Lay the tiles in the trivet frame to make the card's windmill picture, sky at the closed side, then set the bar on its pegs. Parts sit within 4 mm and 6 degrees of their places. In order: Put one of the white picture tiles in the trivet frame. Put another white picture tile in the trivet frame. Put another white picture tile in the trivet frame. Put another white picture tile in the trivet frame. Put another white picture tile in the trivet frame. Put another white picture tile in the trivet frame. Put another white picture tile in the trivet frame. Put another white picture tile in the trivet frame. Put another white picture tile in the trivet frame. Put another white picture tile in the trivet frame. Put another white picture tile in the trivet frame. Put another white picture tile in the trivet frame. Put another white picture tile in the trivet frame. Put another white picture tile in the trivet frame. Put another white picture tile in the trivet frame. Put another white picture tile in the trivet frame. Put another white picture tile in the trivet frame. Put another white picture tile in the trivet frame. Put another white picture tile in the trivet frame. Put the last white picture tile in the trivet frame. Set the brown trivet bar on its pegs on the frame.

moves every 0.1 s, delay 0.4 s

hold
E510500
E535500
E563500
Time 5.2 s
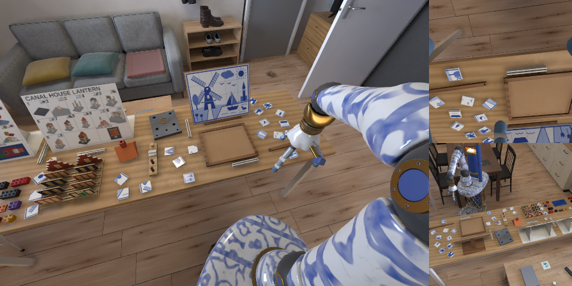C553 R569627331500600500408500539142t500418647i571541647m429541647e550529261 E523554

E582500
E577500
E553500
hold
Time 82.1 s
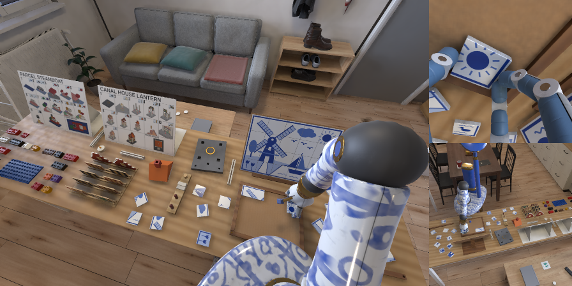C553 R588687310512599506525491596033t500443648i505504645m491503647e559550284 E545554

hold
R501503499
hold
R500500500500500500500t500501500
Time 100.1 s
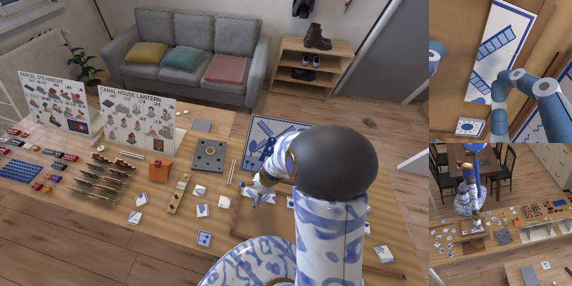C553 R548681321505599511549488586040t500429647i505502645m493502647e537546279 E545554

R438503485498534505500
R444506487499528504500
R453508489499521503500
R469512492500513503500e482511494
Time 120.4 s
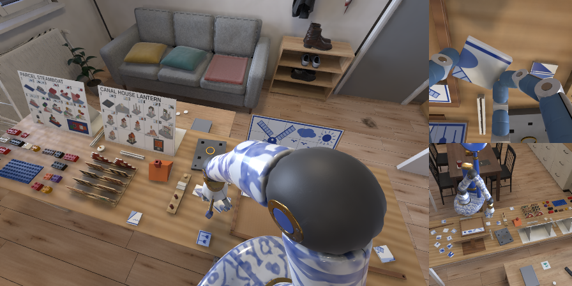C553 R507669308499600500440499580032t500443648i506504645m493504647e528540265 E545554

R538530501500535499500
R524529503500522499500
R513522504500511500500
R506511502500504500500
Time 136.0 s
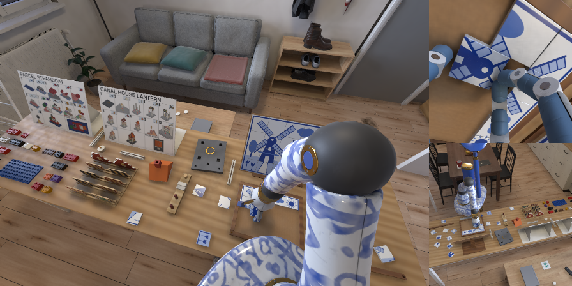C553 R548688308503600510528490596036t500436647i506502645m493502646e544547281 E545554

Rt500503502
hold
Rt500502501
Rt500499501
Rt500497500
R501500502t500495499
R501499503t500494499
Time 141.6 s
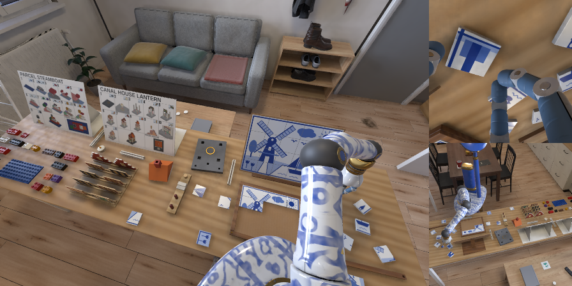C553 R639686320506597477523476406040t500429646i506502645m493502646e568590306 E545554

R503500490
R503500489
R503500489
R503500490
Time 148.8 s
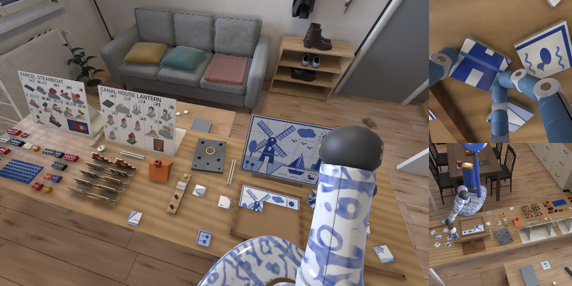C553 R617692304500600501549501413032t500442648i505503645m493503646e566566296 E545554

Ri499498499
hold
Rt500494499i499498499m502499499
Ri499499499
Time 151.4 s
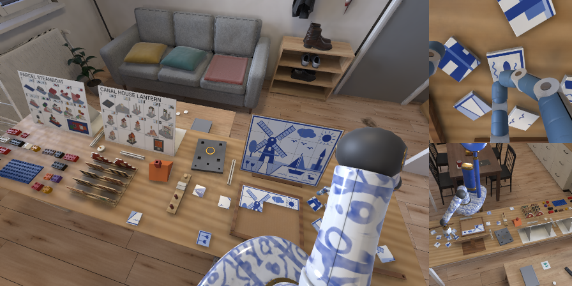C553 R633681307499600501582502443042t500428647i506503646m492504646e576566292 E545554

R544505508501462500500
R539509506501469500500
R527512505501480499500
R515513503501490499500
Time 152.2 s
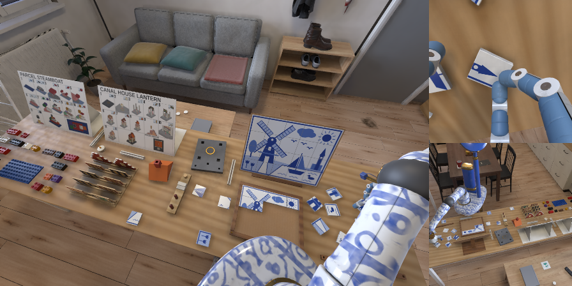C553 R667685312498600500590502544042t500429647i506503646m492504646e602584286 E545554

R506503497
R511506495
R512507495500500499500
R508506496
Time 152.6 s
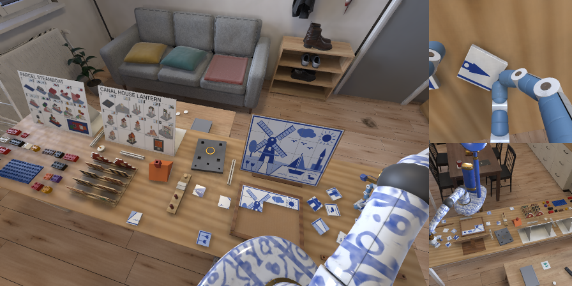C553 R668687312499600500589501545042t500429647i506503646m492504646e603584286 E545554

R504508497
R502510499
R500507500
R500504500
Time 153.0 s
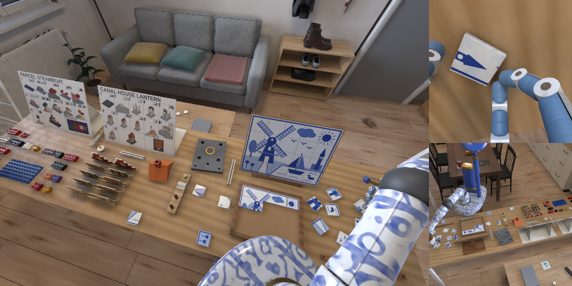C553 R672689310500600500589500545042t500429647i506503646m492504646e606588284 E545554

R500502500
hold
hold
Rt500507501
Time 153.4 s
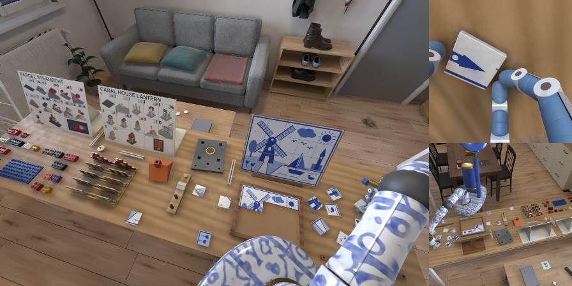C553 R673692310500600500589500545042t500429647i506503646m492504646e607590284 E545554

hold
Rt500507501
Rt500507501
Rt500507501m501500500
Rt500507501
Rt500508501
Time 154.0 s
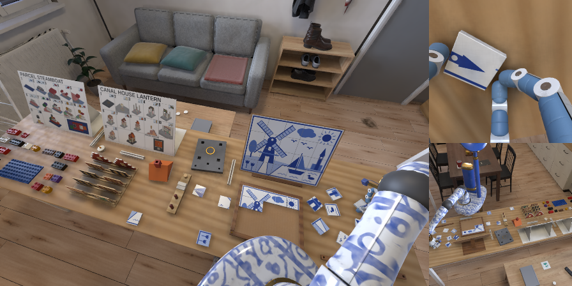C553 R673692310500600500589500545038t500434648i506503646m492503646e607590284 E545554

hold
Rt500507500
Rt500506500m501499499
hold
Rt500505500
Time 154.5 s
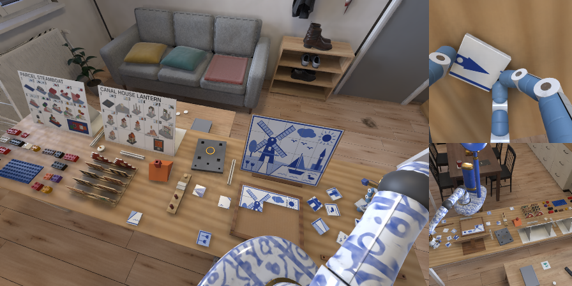C553 R673692310499600500589501545034t500441649i506504646m492504647e607590284 E545554

R500500501
R500493501500500500500
R500485500t500504500
R501476499499500501500
R501472500499501502500
R500476500
R500482500499500501500
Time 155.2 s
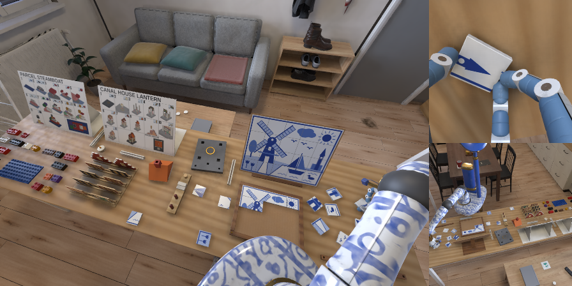C553 R672691310499600500589501545034t500443648i505505646m492505647e607590284 E545554

R500490500
hold
hold
hold
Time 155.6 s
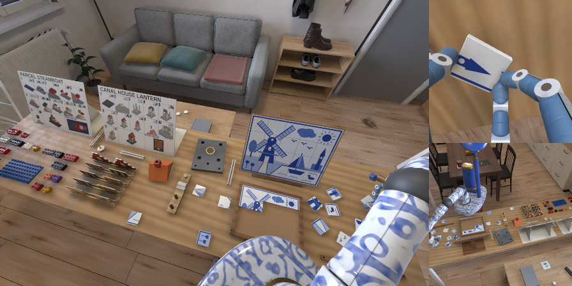C553 R673681310498600499590502544034t500443648i505505646m492505647e606585283 E545554

B496499500
B485495499
R499499499 B470490499
B457486499
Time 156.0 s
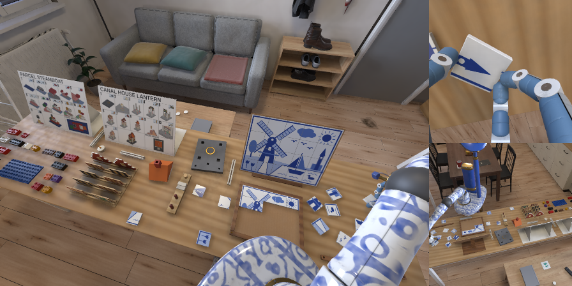C553 R673679310497600498589503545034t500443648i505505646m492505647e606584283 E545554

B450484498
B448484498
B452486498
B463489499
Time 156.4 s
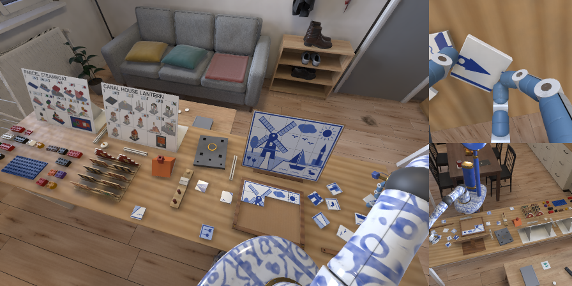C553 R673679310497600498589504545034t500443648i505505646m492505647e606584285 E545554

B478493499
hold
hold
hold
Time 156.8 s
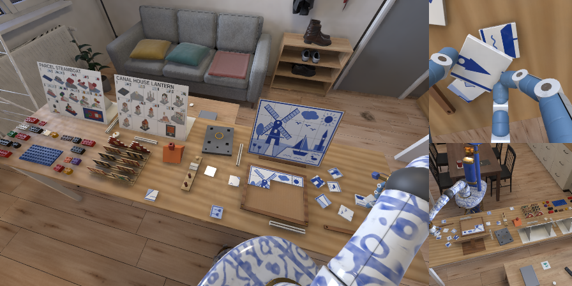C553 R673679310497600498589503545034t500443648i505505646m492505647e607584285 E545554

hold
hold
hold
R489498502500498500500
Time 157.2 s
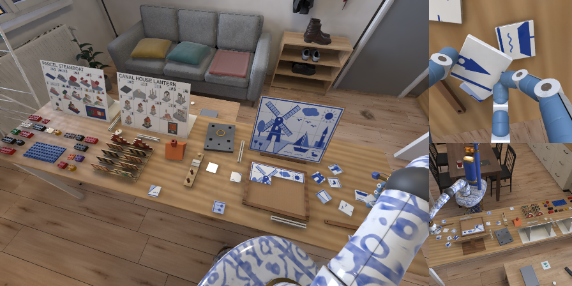C553 R673679310497600498589504545034t500443648i505505646m492505647e605584283 E545554

R475497504501495500500
R457497506501489500500
R444498508500484500500
R435499510500480500500
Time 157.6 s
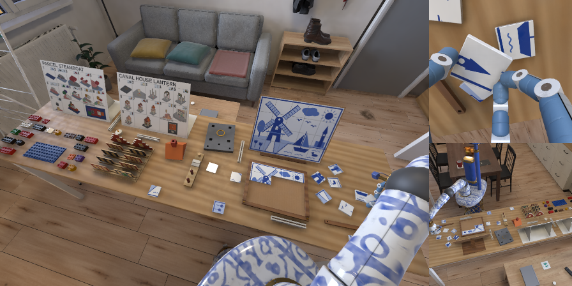C553 R671679310497600498589503545034t500443648i505505646m492505647e604582283 E545554

R432500511500477500500
R432500511500475500500
R433499511500475500500
R432500511500475500500
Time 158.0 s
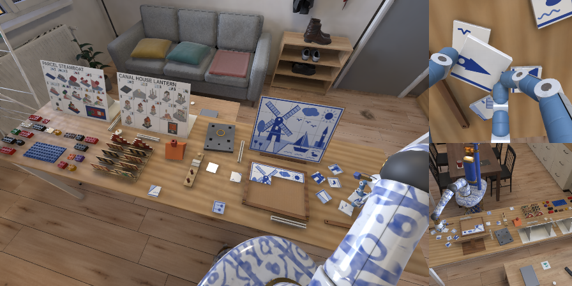C553 R649678314498600499577502564034t500443648i505505646m492505647e591568286 E545554

R433501510500477500500e465483499
R439503509500481500500
R448505509500486501500
R466509508500491501500
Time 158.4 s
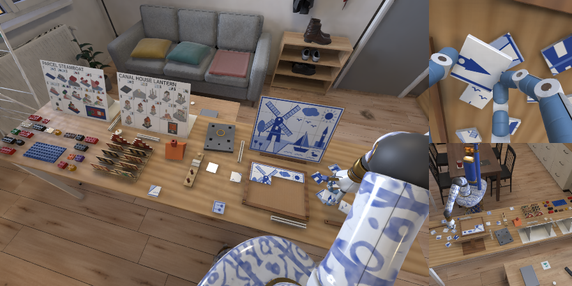C553 R624678318500600499553501585034t500443648i505505646m492505647e579559285 E545554

R482512507500495501500
R492509504
hold
hold
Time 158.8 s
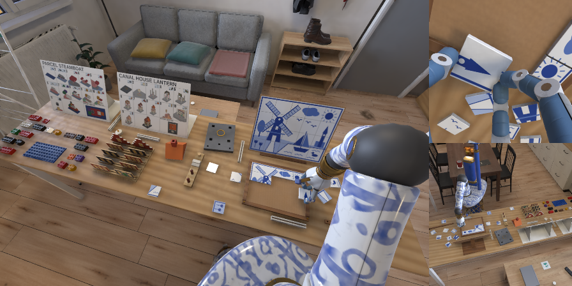C553 R600680322500600500529500596034t500443648i505505646m492505647e566553285 E545554

R501499500
hold
hold
hold
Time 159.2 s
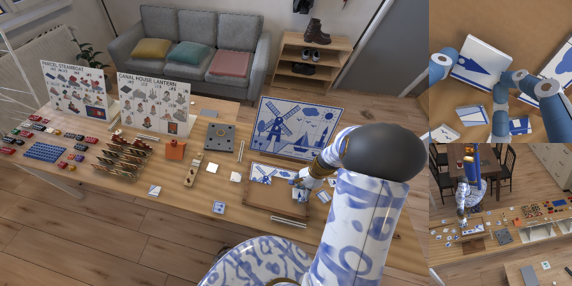C553 R596683324500600500527500596034t500443648i505505646m492505647e565555287 E545554

R501499500
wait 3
R505503503500499500500
R510506507501498499500
R509508509
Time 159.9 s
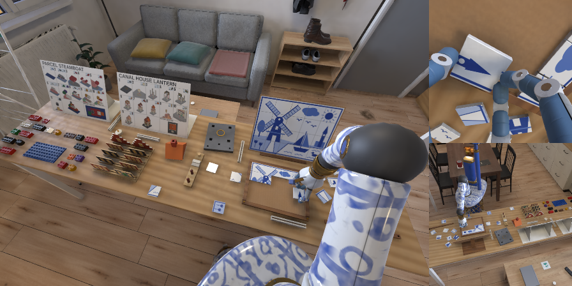C553 R597683324499600500527500596034t500443648i505505646m492505647e565555287 E545554

R505507509501499500500
R502507508
R502506506
R501506504t500502500
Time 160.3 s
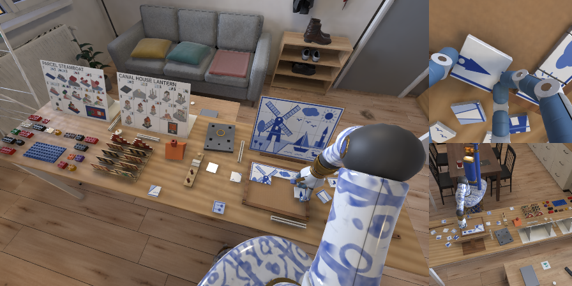C553 R599684326500600500525500597034t500443648i505505646m492505647e566556288 E545554

R502507503m500502501
R502507501m499504502
R503507500m496505503
R503508500t500504500m495506504
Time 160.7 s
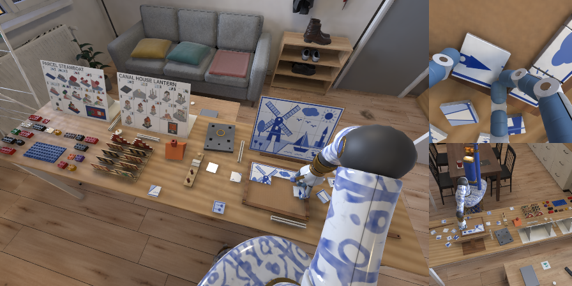C553 R601687329500600501525499597031t500443648i506503646m493501644e568560291 E545554

R502508500m497503503
Rm498502503
hold
hold
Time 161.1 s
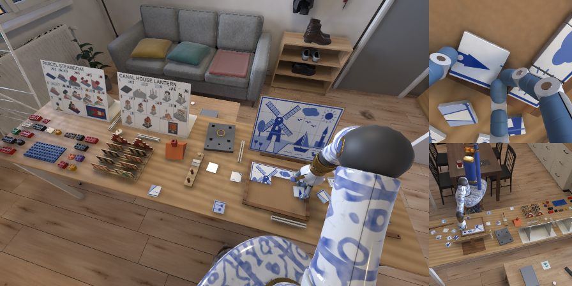C553 R602687329500600500525500597031t500441648i507504646m496500642e569561291 E545554

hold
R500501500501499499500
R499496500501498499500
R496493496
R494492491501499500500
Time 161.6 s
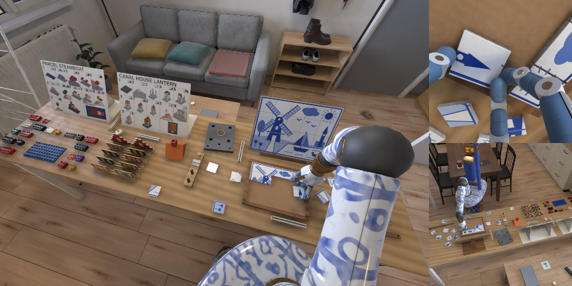C553 R602688329500600500525500597032t500440648i508504647m498498640e569561291 E545554

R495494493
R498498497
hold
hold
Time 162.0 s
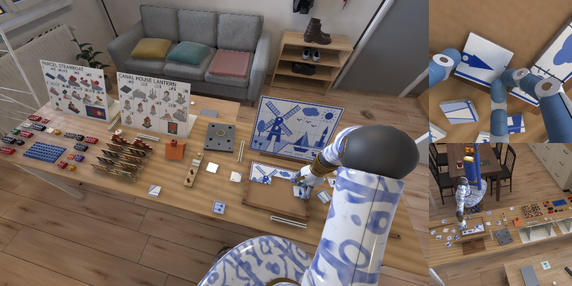C553 R601686328501600501523499597030t500445648i507505646m494501645e568559290 E545554

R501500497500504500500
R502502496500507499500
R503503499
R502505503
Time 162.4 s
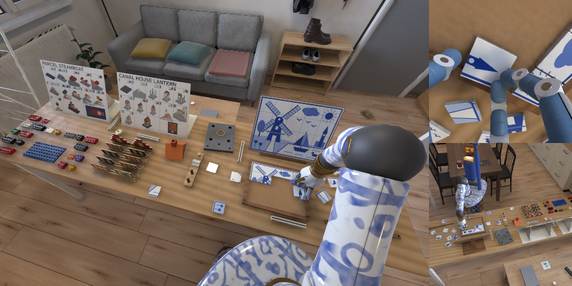C553 R600685327501600502523498597030t500445648i506504646m493501645e568557288 E545554

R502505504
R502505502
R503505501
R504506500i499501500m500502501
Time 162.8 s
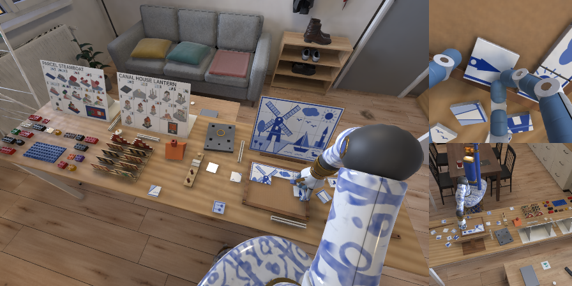C553 R601686326502600502529498596030t500445648i506504646m493501645e567557289 E545554

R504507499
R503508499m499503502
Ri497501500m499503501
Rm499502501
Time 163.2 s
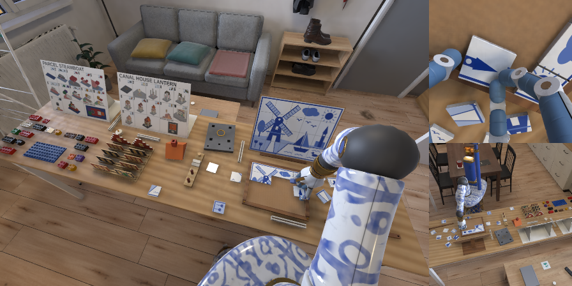C553 R601687327502600502529498596029t500445648i507502645m494499644e568559290 E545554

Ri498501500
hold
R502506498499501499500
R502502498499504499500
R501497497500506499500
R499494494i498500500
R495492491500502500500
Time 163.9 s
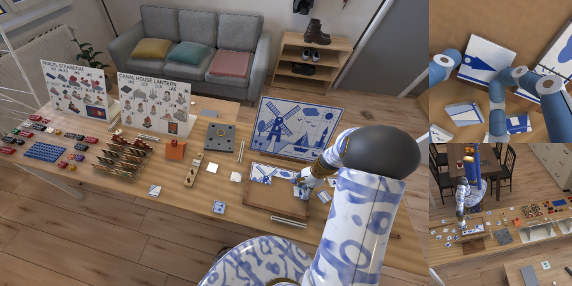C553 R602687327502600502529497596029t500445648i508501644m495498643e569559290 E545554

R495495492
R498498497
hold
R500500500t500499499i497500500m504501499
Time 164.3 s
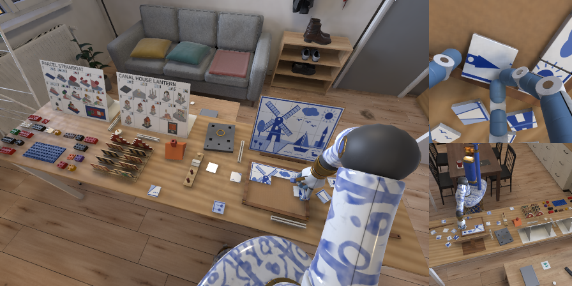C553 R601686326503600502534497594030t500446648i508503645m494500644e567557289 E545554

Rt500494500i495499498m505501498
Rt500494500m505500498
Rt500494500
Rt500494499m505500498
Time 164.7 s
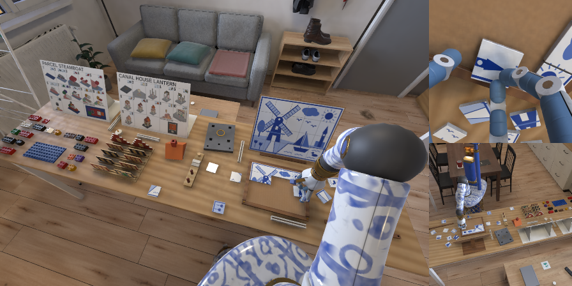C553 R600684324503600502535497594030t500446648i508503645m494500644e566556288 E545554

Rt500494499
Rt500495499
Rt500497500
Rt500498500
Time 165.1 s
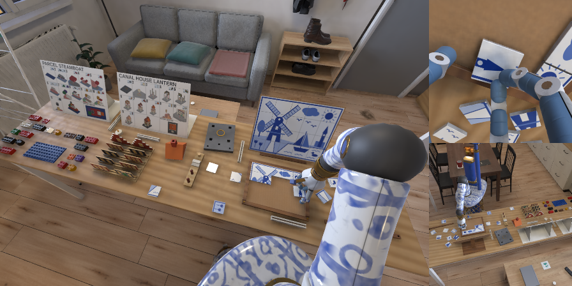C553 R600684324503600502535497594033t500439648i507503645m495500644e566556288 E545554

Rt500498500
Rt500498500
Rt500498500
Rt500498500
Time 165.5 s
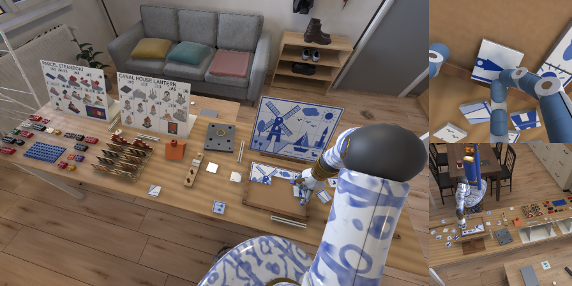C553 R600684324503600502535497594038t500432647i507503645m495500644e566556288 E545554

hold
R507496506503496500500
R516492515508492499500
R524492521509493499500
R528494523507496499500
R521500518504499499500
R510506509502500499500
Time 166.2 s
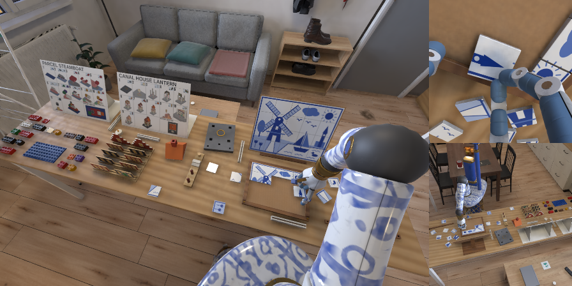C553 R602683326503600505531494595040t500429647i507503645m495500644e567556287 E545554

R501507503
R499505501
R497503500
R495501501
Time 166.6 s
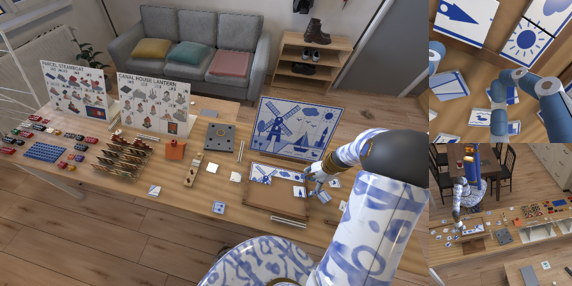C553 R612682334504599513526486596040t500429647i507503645m495500644e575557286 E545554

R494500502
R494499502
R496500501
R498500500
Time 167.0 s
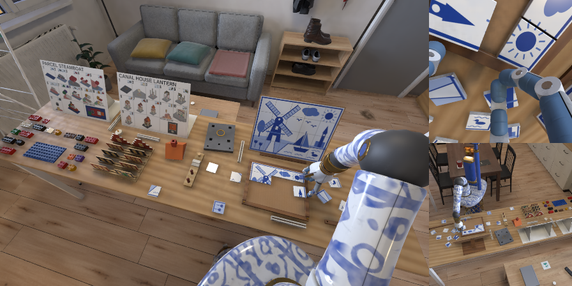C553 R611684335504599514526485595040t500429647i507503645m495500644e575559287 E545554

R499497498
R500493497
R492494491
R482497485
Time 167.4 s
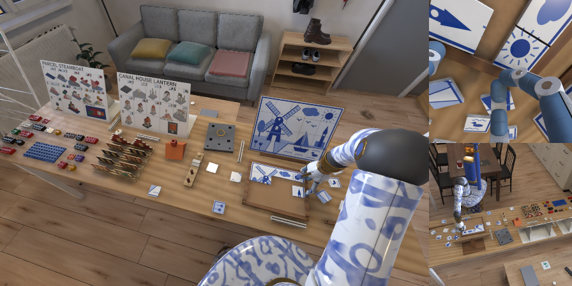C553 R609684335504599514526485595040t500429647i507503645m495500644e574559287 E545554

R478499486
R482501492
R490502497
R496501499
